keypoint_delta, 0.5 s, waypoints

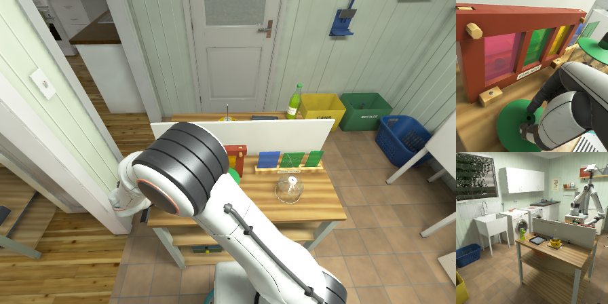R -226 773 448, -15 96 25, 85 0 52, 9, tips 21 45 177, 22 89 178, 10 62 93, -14 59 84, -31 58 76. Base. Camera 827, 0 74 67, 100 0 0

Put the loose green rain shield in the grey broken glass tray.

R507393493508499506493499496t501506499i500495498m500500499r500500500l501500500
